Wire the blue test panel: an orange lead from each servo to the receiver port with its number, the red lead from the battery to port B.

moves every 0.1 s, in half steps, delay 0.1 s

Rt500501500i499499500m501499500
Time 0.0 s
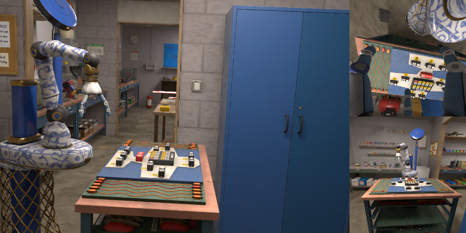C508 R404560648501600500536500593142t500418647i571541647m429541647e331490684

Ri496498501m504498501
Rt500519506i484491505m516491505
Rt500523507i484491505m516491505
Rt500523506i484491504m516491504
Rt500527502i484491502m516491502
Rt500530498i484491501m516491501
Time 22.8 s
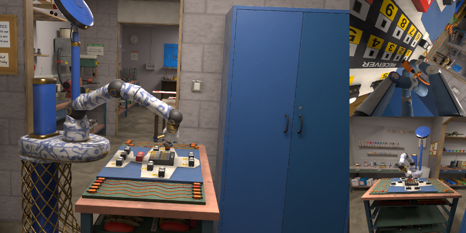C508 R496609699489574567502433574022t500529602i515504648m487503648e430533675

hold
hold
hold
hold
R500504500499502498500
R502510499498504494500
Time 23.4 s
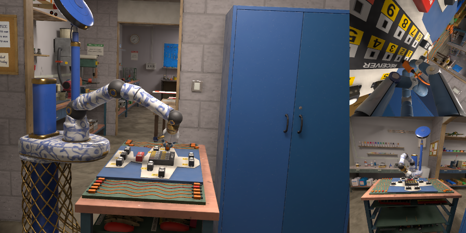C508 R496609699489574567502433574022t500529602i515504648m487503648e430532675

R503510497499504493500
R502508499501502494500
hold
R500502500499500498500
hold
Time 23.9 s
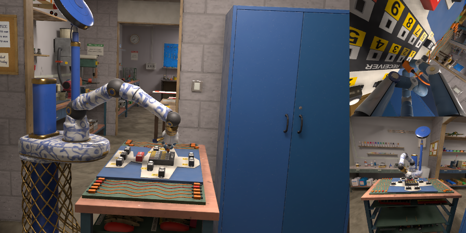C508 R497611698493574567500433575022t500529602i515504648m487503648e429532674

hold
R500502500498500501500
R500506500497498503500
R500508500
R500510500
R500510500
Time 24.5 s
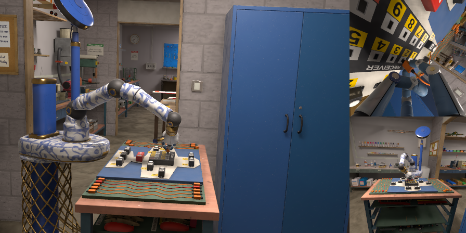C508 R497613698492576565500435576022t500529602i515504648m487503648e430532674

R500512500
R500516500
R500518500
R500518500
R500514500
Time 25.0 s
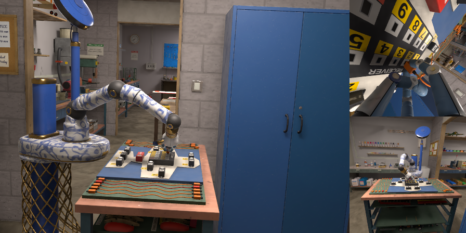C508 R497615698492575565500435576023t500529602i515505649m487504648e430534674

R500510500
hold
R498502501
R498498501
hold
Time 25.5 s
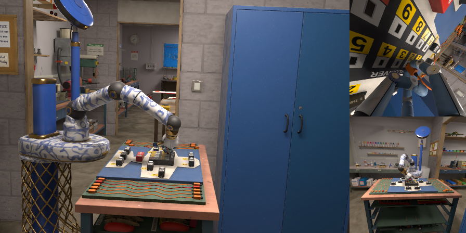C508 R497617698492575565500435576023t500529602i515505649m488505648e430535674

hold
hold
hold
R500498503
hold
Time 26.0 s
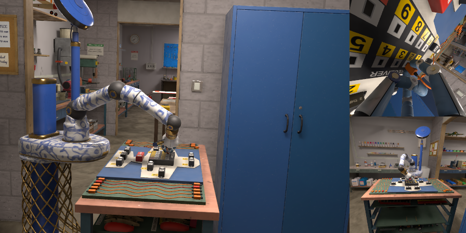C508 R497616698492576565500435576023t500529602i515505649m488505648e430534674

R500502503
R501508502
R501512502
R501514502
R500514503
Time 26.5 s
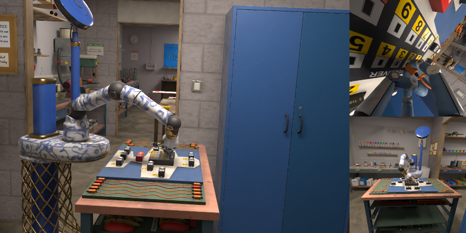C508 R497617698492575565500435576023t500529602i515505649m488505648e431535674

R500510503
R500504503
R500500503
hold
hold
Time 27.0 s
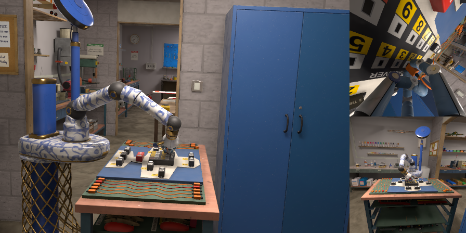C508 R497617698492575565500435576023t500529602i515505649m488505648e431535674

Ri504502500m494504500
Ri507504500
Ri507504500m494504499
Ri506504500m493504500
Ri501503499m496503500
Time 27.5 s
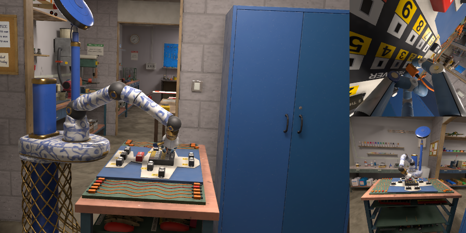C508 R497618698492576565500435576031t500529602i521508649m483508647e431535674

Ri498502499m498502500
hold
Ri498501499
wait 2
Rm500501500
hold
R500498500
R500490500
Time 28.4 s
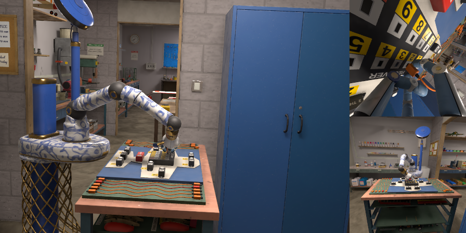C508 R497617698492576565500435576033t500529602i519511647m480511647e431535674

R500482500
R498476501
R497476505
R498480507
R498484507
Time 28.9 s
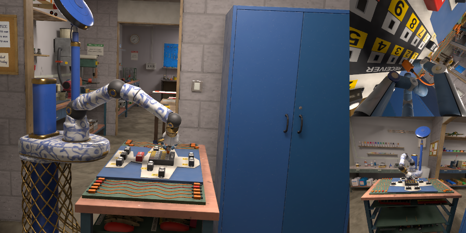C508 R497613699492576565500435576034t500529602i519511647m480511647e430532675

R498490504
hold
R500500500
hold
Ri493496500m508496500
Ri486492493m514492493
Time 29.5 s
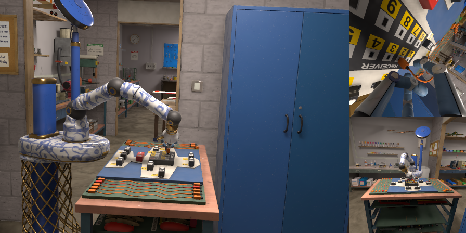C508 R497611700492576565500435576034t500529602i519511647m480511647e429531675

Ri486492493m514492493
Ri486492492m513492492
Ri487493491m513493491
Ri487494491m513494491
Ri487496492
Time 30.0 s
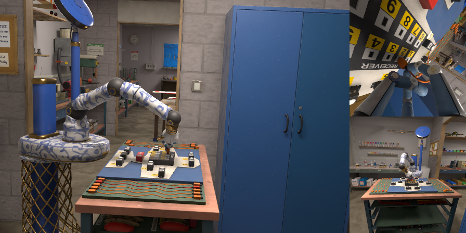C508 R497611700492576565500435576015t500529602i508502642m491503642e429531675

Rm512497493
Rt500499498i488498493
Rt500499497
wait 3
R498504501
R497506503
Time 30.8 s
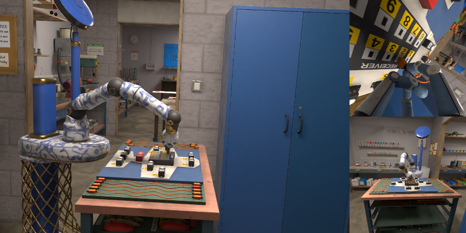C508 R497611700492575565500435576013t500528599i507501641m492502641e429531675

R497510500
R497516497t500501503
hold
Rt500500499
Ri489495493m511494493
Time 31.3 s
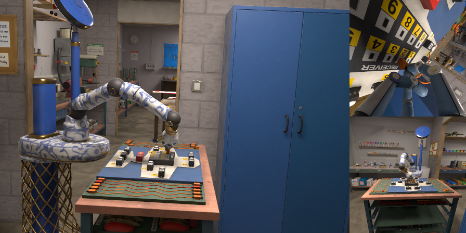C508 R496612700493575565500435576014t500528602i507503641m492504641e429531675

R499508498
hold
hold
R499504498
R499502498
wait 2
Rt500500502i506504499m494504499
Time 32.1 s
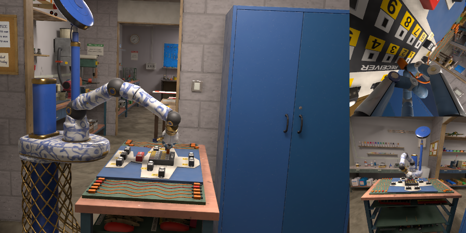C508 R496612700492575565500435576014t500528599i507502641m491503641e429531675

Rt500499500
Ri506504499m494504499
Rt500500499i508505501m493504500
Ri510506505m491506504
Ri506504504m496503504
